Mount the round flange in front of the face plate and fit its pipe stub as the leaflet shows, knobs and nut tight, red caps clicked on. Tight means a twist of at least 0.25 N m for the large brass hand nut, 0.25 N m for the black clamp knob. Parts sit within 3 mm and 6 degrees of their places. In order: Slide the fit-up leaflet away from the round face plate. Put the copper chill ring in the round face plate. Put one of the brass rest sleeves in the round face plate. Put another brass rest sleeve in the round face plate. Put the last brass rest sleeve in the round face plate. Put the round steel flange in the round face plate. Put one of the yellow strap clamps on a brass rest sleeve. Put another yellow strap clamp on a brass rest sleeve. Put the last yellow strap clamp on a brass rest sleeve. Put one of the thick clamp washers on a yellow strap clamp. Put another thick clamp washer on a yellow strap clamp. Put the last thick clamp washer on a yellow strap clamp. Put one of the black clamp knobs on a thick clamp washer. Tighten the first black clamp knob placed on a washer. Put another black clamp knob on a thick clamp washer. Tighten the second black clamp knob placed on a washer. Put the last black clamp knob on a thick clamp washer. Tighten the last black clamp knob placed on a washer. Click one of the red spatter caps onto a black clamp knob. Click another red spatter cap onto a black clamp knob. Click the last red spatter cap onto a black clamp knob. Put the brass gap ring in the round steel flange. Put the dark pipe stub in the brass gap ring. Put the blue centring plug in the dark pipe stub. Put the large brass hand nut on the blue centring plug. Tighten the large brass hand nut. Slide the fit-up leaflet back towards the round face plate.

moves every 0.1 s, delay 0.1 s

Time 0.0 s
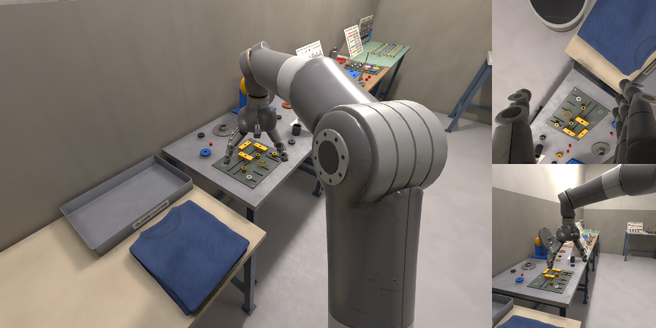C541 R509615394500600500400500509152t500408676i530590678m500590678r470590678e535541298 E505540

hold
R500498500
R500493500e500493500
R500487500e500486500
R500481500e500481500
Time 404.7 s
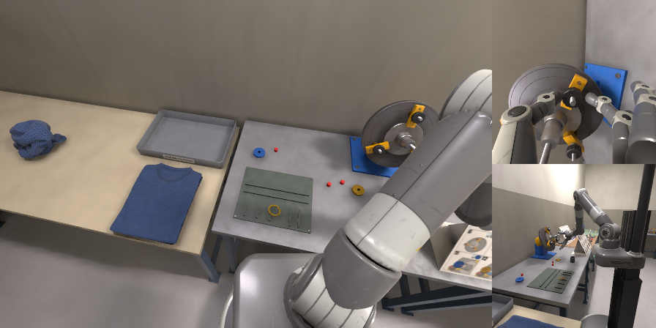C554 R665666373519542589503590456043t500466676i530610668m500532678r470613667e591559313 E500554

R500500500491480459500
R500500500491480458500i500505496r500505496
R500500500491480458500
R500500500491480459500r500501499
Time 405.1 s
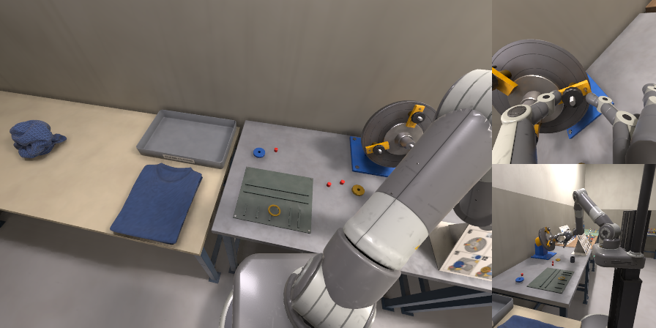C554 R665666373519543588568559457043t500466676i530621660m500532678r470622659e591559314 E500554

R500499500491480459500
R500499499491480458500e497503505
R500499500491480458500i500501499r500501499
R500500500491480459500i500502499r500502499
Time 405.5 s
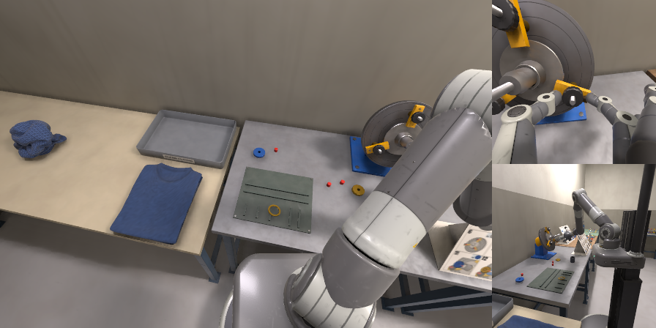C554 R665666373519543588598498480043t500465676i530622659m500532678r470622659e589560316 E500554

R500500500491480459500
R500499500491480459500i500501499r500501499
R500499500491480458500
R499500500491480459500i500501499r500501499
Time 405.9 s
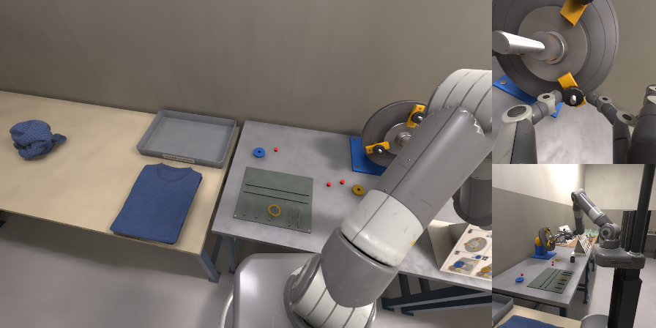C554 R665665373519543588578439513043t500466676i530623658m500532678r470623658e589560317 E500554

R499500500492481461500
R499500500493485468500
R500500500496492483500
R500500500
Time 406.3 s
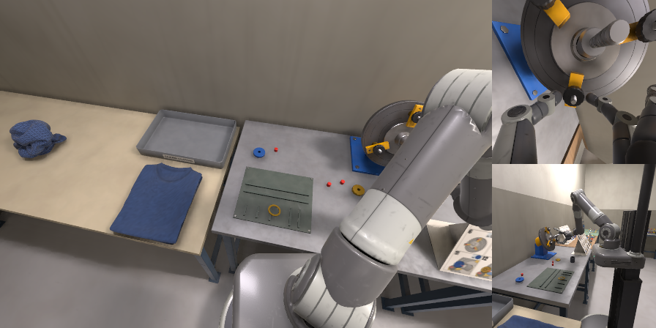C554 R665665373519543588530412536043t500466676i530625657m500532678r470625657e588561318 E500554

R500500500500500500500
R500500500
Rt500505500m500495500
hold
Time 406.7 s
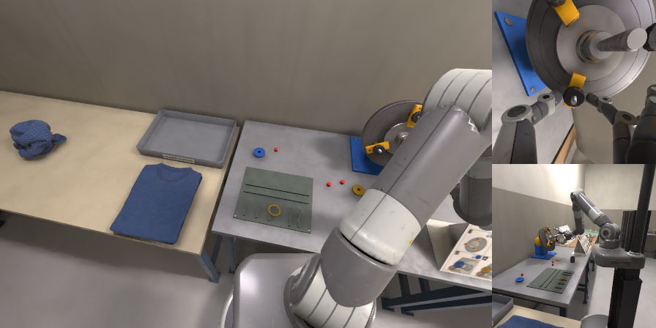C554 R665665373519543588529411537042t500466676i530625657m500531678r470625657e588561318 E500554

R500500500501502504500t500501500m500499500
R500500500503507514500t500508498i500496503m500488497r500497503
R500500500506512525500t500515496i500493506m500478493r500493506
R500500499508516534500t500517494i500493506m500475491r500493506
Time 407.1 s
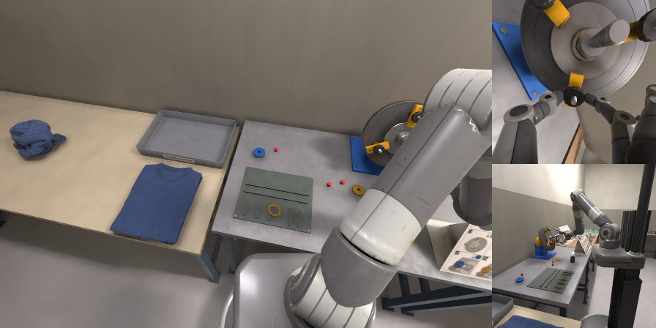C554 R665665373519542589550418528034t500470676i530621660m500527678r470622659e589560318 E500554

R500500499509519540500t500514495i500492506m500479492r500492506
R501500499509520542500t500513496i500492506m500481494r500492506
R501500499509520542500t500511497i500492506m500484495r500492506
R501500499509520541500t500511497i500492505r500492505
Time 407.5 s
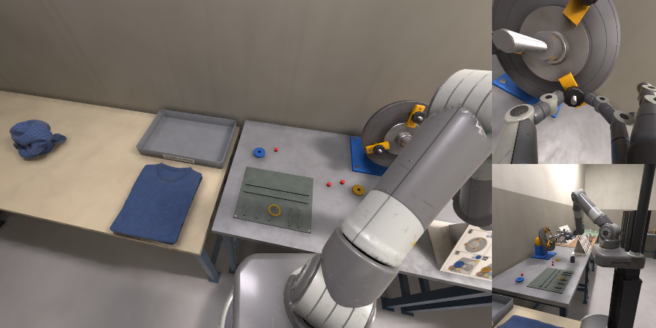C554 R665666373519542589593464497033t500470675i530612667m500527677r470612667e590560316 E500554

R501500499509520542500i500492505m500486496r500492505
R501500499509520542500t500510497i500492505r500493504
R501500499509520542500i500492505m500487496r500492504
R501500499509520541500
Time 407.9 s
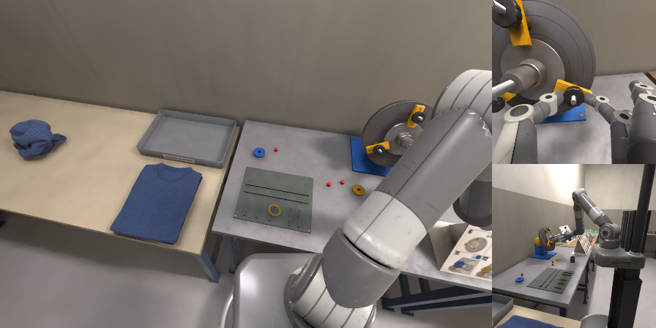C554 R665665374519542589590529467034t500470676i530602673m500527678r470603673e591559315 E500554

R499504498508520542500i500497501m500486496r500494503
R496507498508519543500r500494503e501501501
R496505498508519543500t500510498i500499500m500491498
R496505499508519543500t500509498i500497501m500492498r500497501
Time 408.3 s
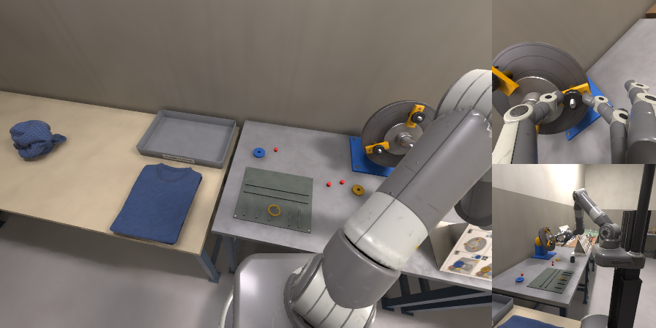C554 R666665373519542589541579454032t500469676i530598675m500525677r470596676e591559314 E500554

R495504500509520542500i500496502m500493498
R495503500509520542500t500507498m500495499
R495502500509519542500t500506498i500499500m500496499r500501499
R495500501509519542500i500502499m500497499r500503499
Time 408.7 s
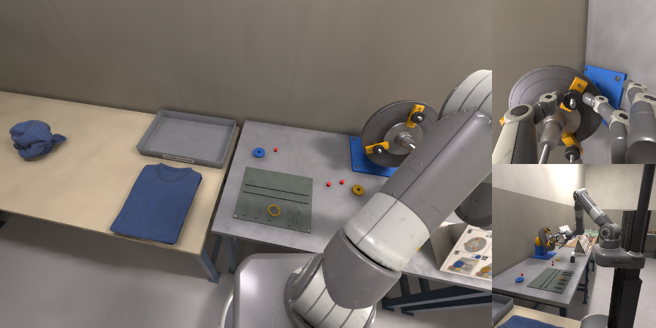C554 R665666373520542589478590462033t500469676i530595676m500525677r470594676e591559313 E500554

R495500501509519542500t500505499i500505497r500506498
R496499501509519541500i500506497m500496499r500506497
R497499502509519540500t500508498i500503499m500491498r500502499
R497498502509518539500i500499501r500498501
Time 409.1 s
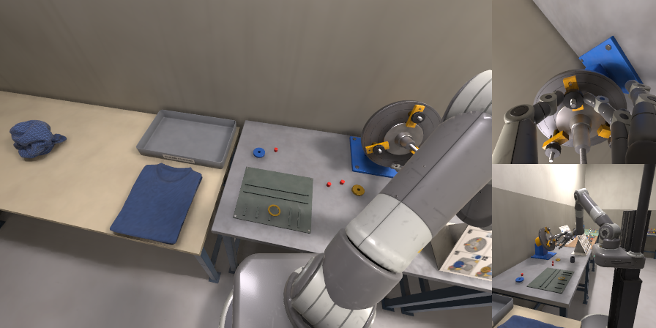C554 R665667373519543588416553493034t500470676i530600673m500527678r470600674e592558311 E500554

R498497502507514530500i500496502r500496502
R498497502503507515500t500507498i500496502m500492498
Rt500505498m500493498
Rt500505499i500501500m500494499r500501499
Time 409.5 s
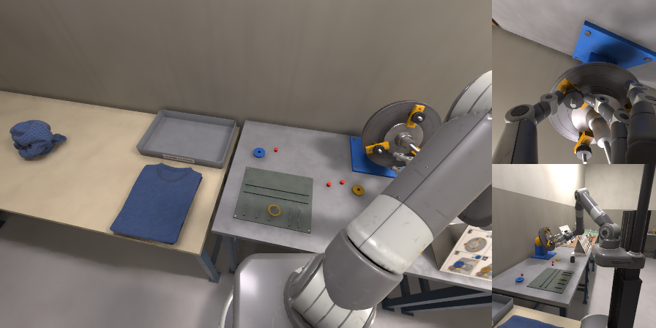C554 R665667373519543588404527507033t500470676i530597675m500527678r470597675e592558311 E500554

Ri500503498m500495499r500503498
R499500500500500500500t500505499i500505497r500505497
Ri500505497r500505498
hold
hold
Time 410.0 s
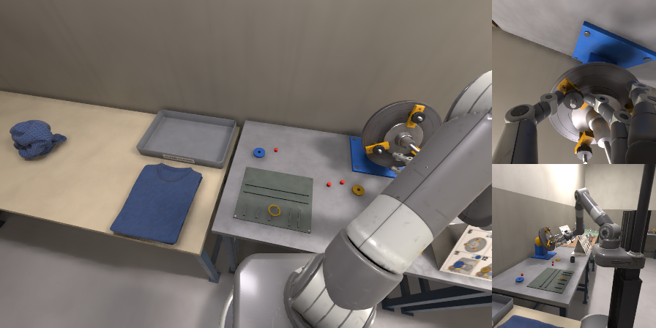C554 R665667373519543588404527507034t500470676i530602673m500527678r470602673e592558311 E500554

R500500500500500500500i500502499r500501499
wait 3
R499498501t500504499m500496499
R499497502501499497500t500501500m500499500
R499497502499494487500t500499500m500501500
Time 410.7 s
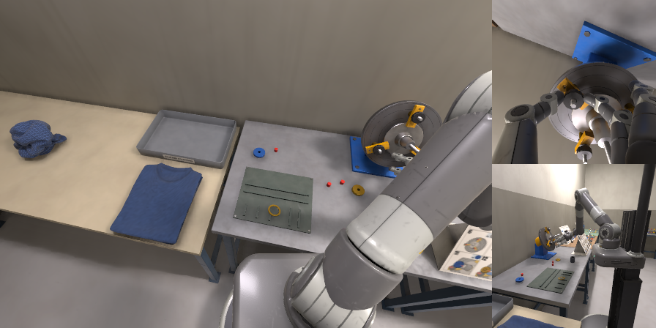C554 R665667373519543588404527507034t500470676i530604672m500527678r470603672e592558311 E500554

R499498502495488476500t500498500m500502500
R499499501493484466500t500497500m500503500
R500501500492481460500t500497500m500503500
R501501499491480459500t500497500
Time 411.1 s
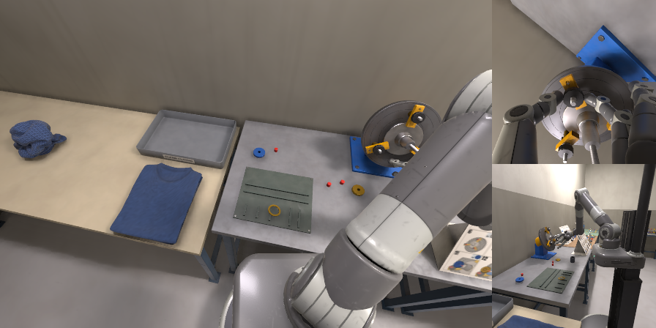C554 R664666373519542589424563486040t500467676i530604672m500530678r470603672e592558311 E500554

R501500500491480459500
R500500500491480458500i500504498m500501500r500504498
R500500500491480458500i500512492r500512493
R500500500491481458500i500515490r500516490
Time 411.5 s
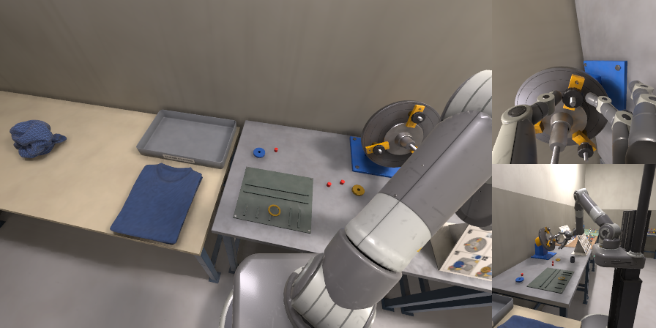C554 R665666373519542589485590460044t500465676i530606671m500532678r470606670e592559313 E500554

R500500500491481458500i500514490r500514490
R500500500491480459500i500509493r500509493
R501500500491480459500i500505495r500505495
R501500500491480459500t500501499i500503497
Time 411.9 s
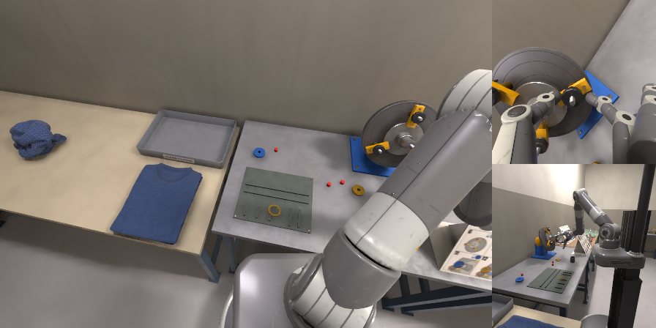C554 R665666373519543588554571454044t500465676i530622659m500532678r470623659e591559314 E500554

R500499500491480458500r500503497
R500499500491480458500r500503497
R500499500491480459500r500503497
R500500500491480459500r500503497
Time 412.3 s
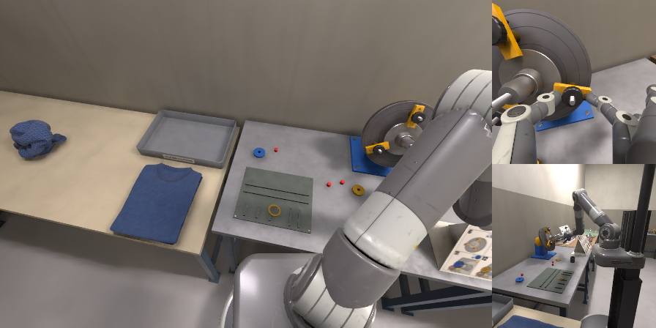C554 R665666373519542589592523469044t500465676i530624657m500532678r470621661e590559315 E500554

R500500500491480458500r500503497
R500499500491480458500r500503497
R499499500491480459500
R499499500491480459500r500507494
